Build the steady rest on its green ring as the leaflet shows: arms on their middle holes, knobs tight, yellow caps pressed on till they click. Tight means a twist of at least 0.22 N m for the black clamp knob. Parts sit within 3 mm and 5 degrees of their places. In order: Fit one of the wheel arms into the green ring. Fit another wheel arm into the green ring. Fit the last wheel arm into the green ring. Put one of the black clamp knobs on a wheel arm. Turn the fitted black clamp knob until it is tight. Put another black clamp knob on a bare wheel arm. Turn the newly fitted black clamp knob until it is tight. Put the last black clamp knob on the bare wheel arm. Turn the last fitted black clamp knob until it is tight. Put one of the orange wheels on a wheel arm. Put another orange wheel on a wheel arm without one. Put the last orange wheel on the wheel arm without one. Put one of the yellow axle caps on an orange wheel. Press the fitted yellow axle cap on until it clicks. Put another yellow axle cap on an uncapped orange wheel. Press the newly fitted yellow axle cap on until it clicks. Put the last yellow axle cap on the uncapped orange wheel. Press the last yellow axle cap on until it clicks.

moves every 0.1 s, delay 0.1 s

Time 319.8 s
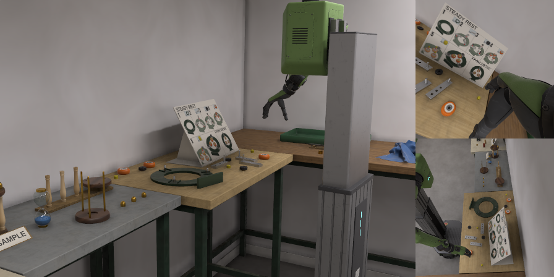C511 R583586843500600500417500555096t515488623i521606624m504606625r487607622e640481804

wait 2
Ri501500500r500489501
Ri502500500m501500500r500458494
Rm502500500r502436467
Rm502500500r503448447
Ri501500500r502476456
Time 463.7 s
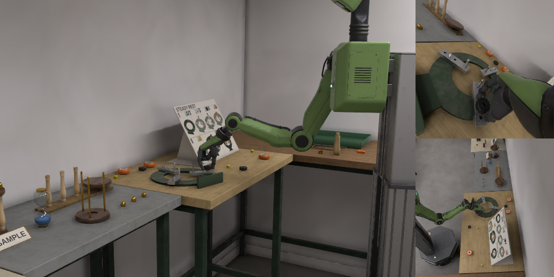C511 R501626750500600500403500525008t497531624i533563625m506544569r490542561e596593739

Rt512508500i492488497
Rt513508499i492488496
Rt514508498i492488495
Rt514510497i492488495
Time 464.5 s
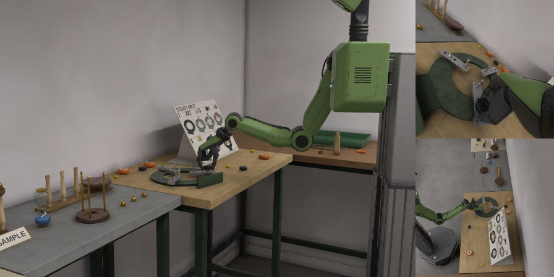C511 R501626750500600500403500525014t509527625i521568626m506544569r490542561e596593739

hold
Rt502498500i498502500
Rt501495500i499504500
Rt498495500i500504500
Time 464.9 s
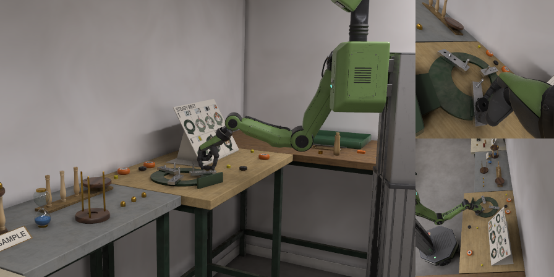C511 R501626750500600500403500525017t515525625i515570625m506544569r490542561e596593739

Rt493498500i507502500
R500500500t486502500i514497500
Rt483507500i517493500
Rt487509500i512491500
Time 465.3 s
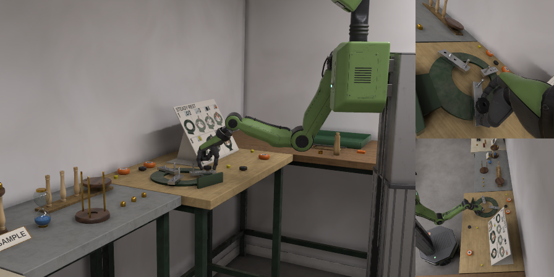C511 R501626750500600500403500525021t505522625i525571626m506544569r490542561e596593739

Rt496511500i503490499
Rt506514499i495487497
Rt512516498i492484495
Rt513509499i492487496
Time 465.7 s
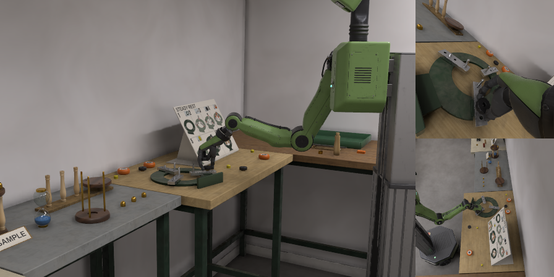C511 R501626750500600500403500525005t498534625i532563625m506544569r490542561e596593739

Ri492488496
Rt513508499i491488496
Rt513509498i492488496
Rt514510497i492488495
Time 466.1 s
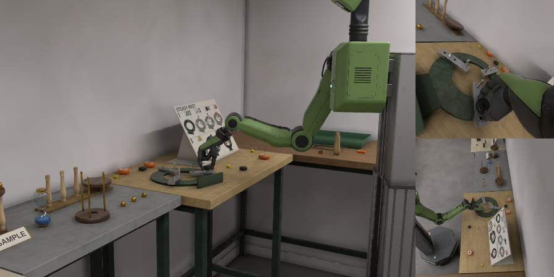C511 R501626750500600500403500525009t502531625i528565626m506544569r490542561e596593739

Rt514512496i492487495
Rt514513496i492486495
Rt512515495i493485495
Rt510516495
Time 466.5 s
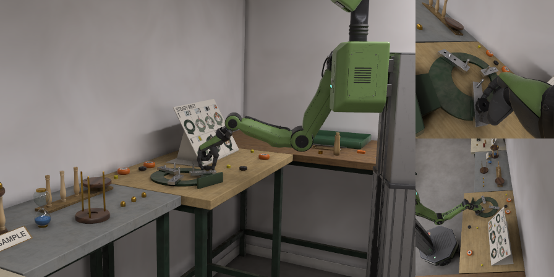C511 R501626750500600500403500525015t511526625i519568626m506544569r490542561e596593739

Rt503499500i497501500
Rt501496500i499504500
Rt499495500i500504500
Rt496497500i505502500
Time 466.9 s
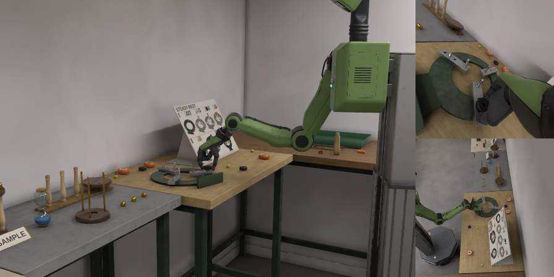C511 R501626750500600500403500525019t515523625i514572625m506544569r490542561e596593739

Rt489500500i512499500
Rt483506500i516494500
Rt484509499i515492499
Rt492510499i507491499
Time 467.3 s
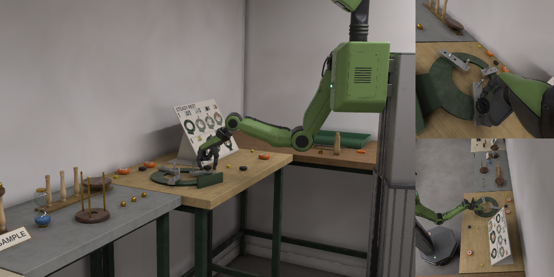C511 R501626750500600500403500525018t501524625i528569625m506544569r490542561e596593739

Rt503512499i498489498
Rt510515499i492485497
Rt514510500i492487497
hold
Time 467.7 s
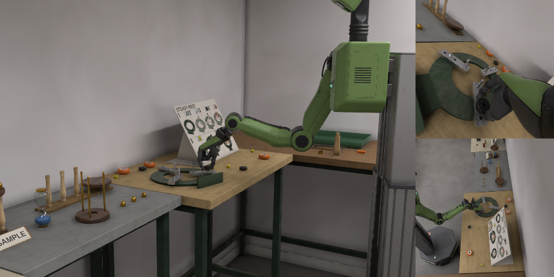C511 R501626750500600500403500525005t499533624i531563625m506544569r490542561e596593739

Rt513508499i493488496
Rt513509498i492488495
Rt513510497i491488495
Rt514511497i491487495
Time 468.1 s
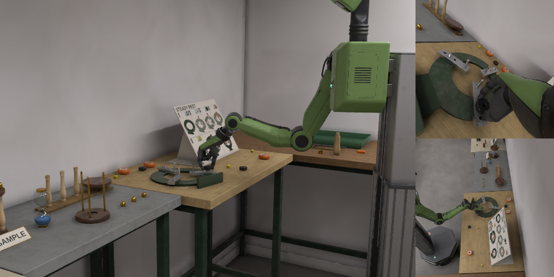C511 R501626750500600500403500525010t503530625i528565626m506544569r490542561e596593739

Rt514513496i492487495
Rt513514495i493485495
Rt511515495
Rt504499500i496500500
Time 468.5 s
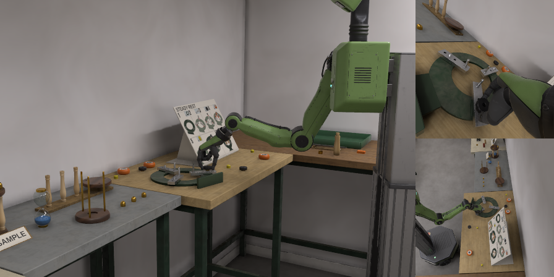C511 R501626750500600500403500525015t513526625i517569625m506544569r490542561e596593739

Rt501497500i498502500
Rt500495500i499504500
Rt498496499i502503499
Rt492499500i509500500
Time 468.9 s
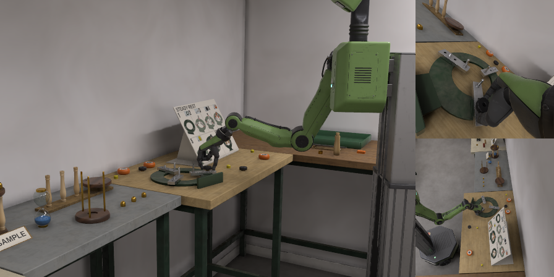C511 R501626750500600500403500525021t515522625i515572625m506544569r490542561e596593739

Rt485504500i515496500
Rt483508500i516492500
Rt488509500i510491500
Rt499511500i502490499
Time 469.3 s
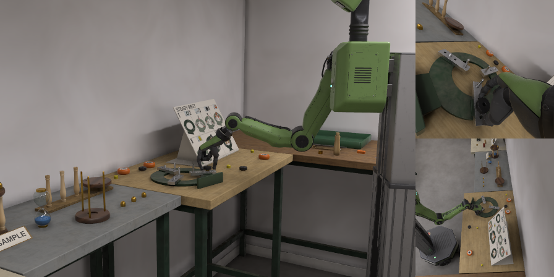C511 R501626750500600500403500525015t498525625i531567625m506544569r490542561e596593739

Rt508515499i494487497
Rt512516498i491484495
Rt512509499i492488496
Rt512507499
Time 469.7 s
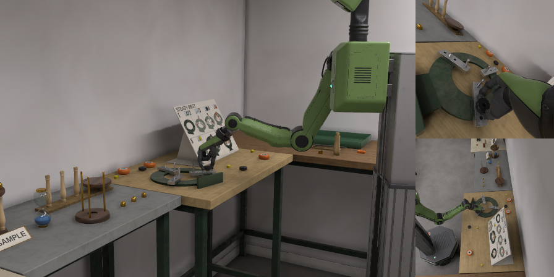C511 R501626750500600500403500525004t500535624i531563625m506544569r490542561e596593739

Rt512507499i492488496
Rt513508498i492488495
Rt514510497i491488495
Rt514511496i492487495
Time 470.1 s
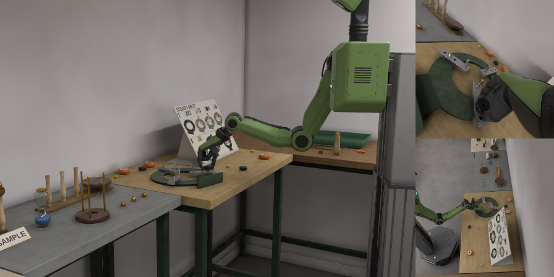C511 R501626750500600500403500525009t503530625i527565626m506544569r490542561e596593739

Rt514513496i493486495
Rt512515495i495485495
Rt510516495
Rt503498500i497501500
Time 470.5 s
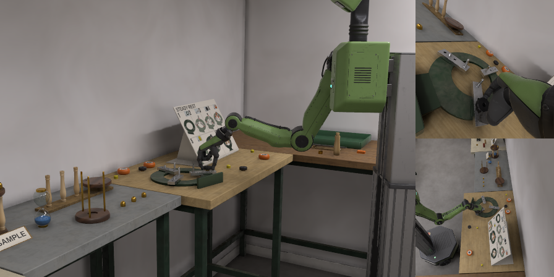C511 R501626750500600500403500525015t513526625i516569625m506544569r490542561e596593739

R500500499t501495500i498504500
Rt500495500i500504500
Rt495497500i506502500
Rt487501500i513498500
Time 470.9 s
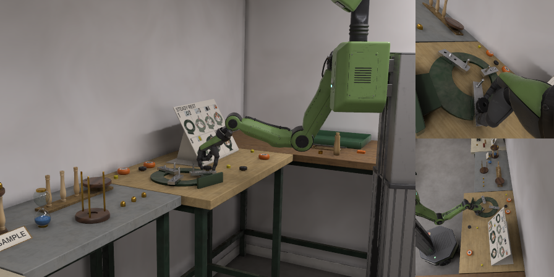C511 R501626750500600500403500525022t515522624i515573625m506544569r490542561e596593739

Rt483506500i517493500
Rt485509500i514492500
Rt494511500i505490499
Rt505514499i496487497
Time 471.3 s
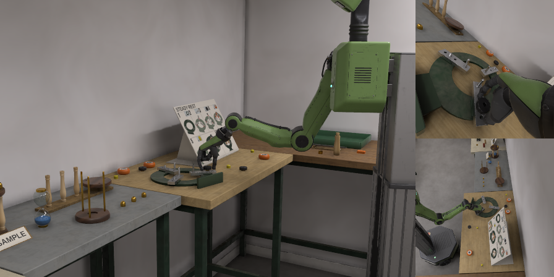C511 R501626750500600500403500525015t498526625i532568626m506544569r490542561e596593739

Rt512516499i492485496
Rt513509499i492487496
Rt513508499i492488496
Rt513508499
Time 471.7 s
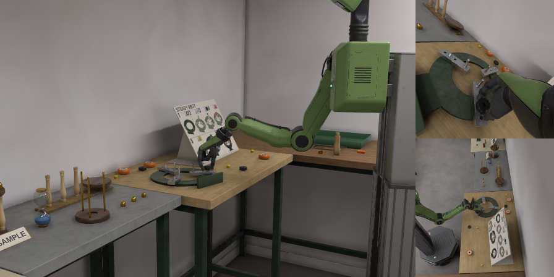C511 R501626750500600500403500525006t500533625i531563625m506544569r490542561e596593739

Rt513509498i492488496
Rt514511497i492488495
Rt514512496i491488495
Rt514513496i492487495
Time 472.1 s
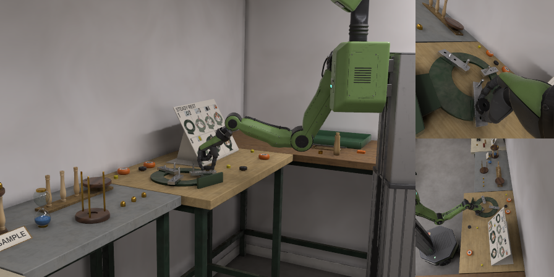C511 R501626750500600500403500525012t505528625i526566626m506544569r490542561e596593739

Rt513514495i493486495
hold
Rt504499500i496500500
Rt502497500i499503500
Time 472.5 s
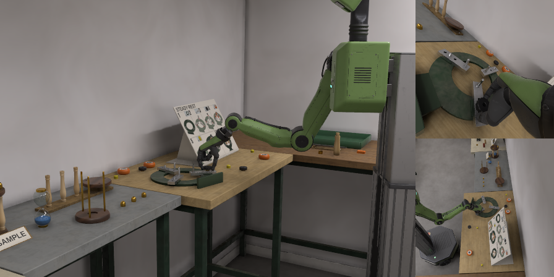C511 R501626750500600500403500525016t514526624i515569625m506544569r490542561e596593739

Rt500495500i499504500
Rt497497500i503503500
Rt490499500i510500500
Rt484505500i516495500
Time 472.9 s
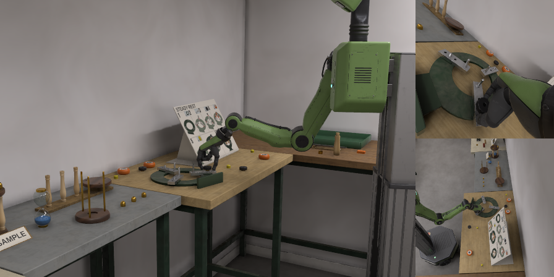C511 R501626750500600500403500525022t513521624i516573625m506544569r490542561e596593739

Rt483508500i516492500
Rt490510500i509491500
Rt501512499i500489498
Rt510515499i493485497
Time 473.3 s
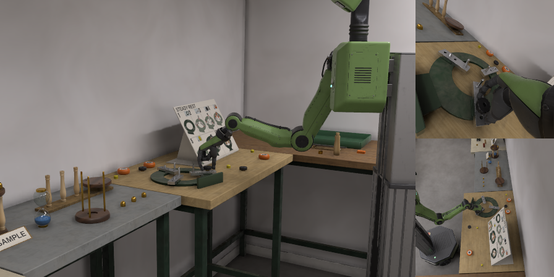C511 R501626750500600500403500525011t496529625i533565626m506544569r490542561e596593739

Rt512515498i491485495
Rt513508499i492488496
Rt513508499
Rt514508499i492489496
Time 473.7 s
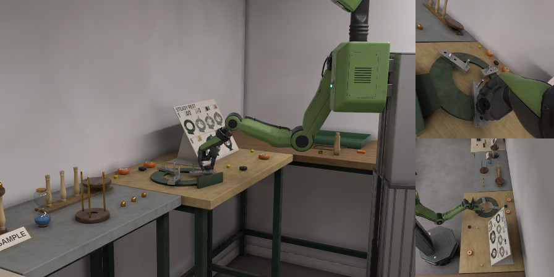C511 R501626750500600500403500525005t499534624i531562625m506544569r490542561e596593739

Rt514510498i492488495
Rt514511497i491488495
Rt514512496i492487495
Rt514514495i493486495
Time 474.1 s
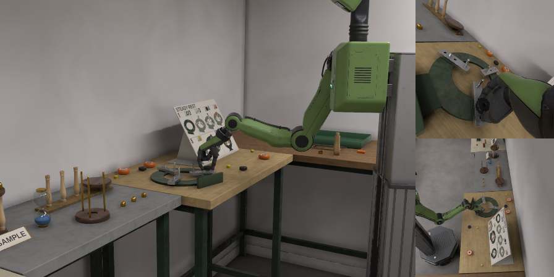C511 R501626750500600500403500525013t506528625i524567626m506544569r490542561e596593739

Rt512515495i495485495
hold
Rt503498500i497501500
Rt501495500i499504500
